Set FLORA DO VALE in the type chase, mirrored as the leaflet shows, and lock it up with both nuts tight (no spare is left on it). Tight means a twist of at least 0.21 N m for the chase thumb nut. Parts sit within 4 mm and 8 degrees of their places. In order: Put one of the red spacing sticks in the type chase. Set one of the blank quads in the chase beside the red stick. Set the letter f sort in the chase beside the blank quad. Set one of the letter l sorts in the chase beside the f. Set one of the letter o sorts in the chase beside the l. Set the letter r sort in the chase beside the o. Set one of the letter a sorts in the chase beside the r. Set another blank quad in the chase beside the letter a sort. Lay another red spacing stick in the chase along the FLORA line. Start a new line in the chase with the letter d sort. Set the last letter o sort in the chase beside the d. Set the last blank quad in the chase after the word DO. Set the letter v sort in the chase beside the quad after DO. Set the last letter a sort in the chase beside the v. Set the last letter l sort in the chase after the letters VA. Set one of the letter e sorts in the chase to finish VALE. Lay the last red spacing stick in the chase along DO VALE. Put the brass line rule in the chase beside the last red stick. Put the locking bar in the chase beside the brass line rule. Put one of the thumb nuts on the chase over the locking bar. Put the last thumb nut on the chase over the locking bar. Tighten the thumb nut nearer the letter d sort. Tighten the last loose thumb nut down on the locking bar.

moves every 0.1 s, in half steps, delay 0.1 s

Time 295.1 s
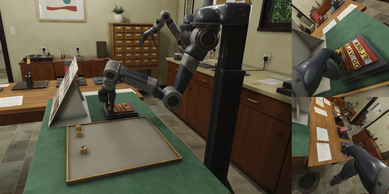C520 R506539636500600500405500530096t515488623i521606624m504606625r487607622l472604602e579543655 L457605497503600494542493409018t516471624i523438625m506436625r490457556l478458551e531584479

L500496498500486500500t500502500i499497500m500497500
L500496498500458500500t500503499i499496499m500496499
L500498498500430500500t499505500i500494500m500494500r500501502l500501501
L502500498500418500500i500494500r500502506l501503503
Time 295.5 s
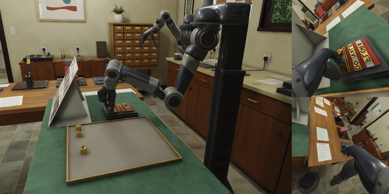C520 R506539636500600500405500530096t515488623i521606624m504606625r487607622l472604602e579543655 L456604497504600495557493418025t517474624i523434625m506433625r490457556l478458551e534586480

L502500498500416500500t499503500r500501505l501502505
L502500498500416500500t499501500r500501503
L502500498500416500500m501499500r500500502l500500502
L500500498500416500500r500500502l500500502
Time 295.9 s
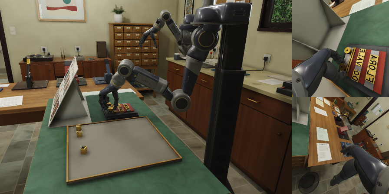C520 R506539636500600500405500530096t515488623i521606624m504606625r487607622l472604602e579543655 L456604497506600498594493467034t516478624i523428625m506429625r490459561l479461555e544589483

L500500498500416500500r500500502
L503500497500416500500r500500502l500500502
L502498498500416500500r500500502l500500502
L500500498500416500500r500500502
